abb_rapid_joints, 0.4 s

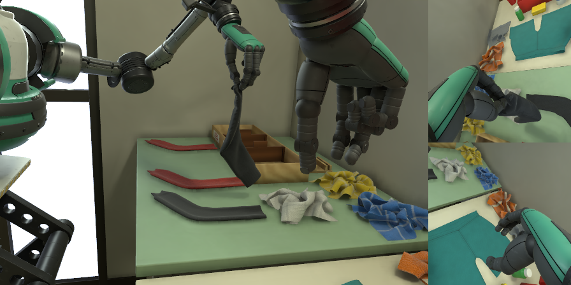R joints -4 103 23 101 112 -61 -12, 503 -380 278, -1 1 -100, 89 45 0, 49, tips 15 15 125, 23 79 126, 6 79 126, -10 40 66, -22 39 59. L joints 82 31 -42 93 79 -92 -6, 541 77 304, -1 0 -100, -53 85 1, 0, tips 17 -44 122, 17 -57 125, 5 -53 123, -10 -43 56, -22 -41 51. Torso joints 220. Base. Camera 312 -685 377, 22 94 -26, 98 -21 4
T_ROB_R: MoveAbsJ [-3.7,103.2,22.7,101.0,112.3,-60.9,-12.0], vmax, fine, tool0;
T_ROB_R: g_MoveTo 49.3;
T_ROB_R: Set_thumb [15.1,14.8,124.7];
T_ROB_R: Set_index [23.3,78.9,125.5];
T_ROB_R: Set_middle [6.2,79.3,125.5];
T_ROB_R: Set_ring [-10.1,40.4,65.8];
T_ROB_R: Set_little [-21.7,38.9,59.4];
T_ROB_L: MoveAbsJ [82.1,31.2,-42.2,93.1,78.9,-92.1,-5.7], vmax, fine, tool0;
T_ROB_L: g_MoveTo 0.0;
T_ROB_L: Set_thumb [16.8,-44.1,122.0];
T_ROB_L: Set_index [16.9,-57.3,125.2];
T_ROB_L: Set_middle [5.3,-52.6,123.5];
T_ROB_L: Set_ring [-10.0,-43.3,56.2];
T_ROB_L: Set_little [-21.8,-41.5,51.2];
Set_torso [219.7];
Set_base [0.0,0.0,0.0];

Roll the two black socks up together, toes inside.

T_ROB_R: Set_thumb [15.3,14.5,124.7];
T_ROB_R: Set_middle [6.2,78.9,125.5];
T_ROB_R: Set_ring [-10.2,40.5,65.5];
T_ROB_R: Set_little [-21.3,38.3,58.7];
T_ROB_L: MoveAbsJ [84.0,24.5,-45.3,89.1,75.2,-90.1,-3.5], vmax, fine, tool0;
T_ROB_L: Set_thumb [20.0,-72.2,106.4];
T_ROB_L: Set_index [19.5,-37.5,116.8];
T_ROB_L: Set_middle [4.9,-39.7,115.7];
T_ROB_L: Set_ring [-10.2,-42.7,55.5];
T_ROB_L: Set_little [-21.3,-41.1,52.0];
Set_base [0.1,0.0,0.0];
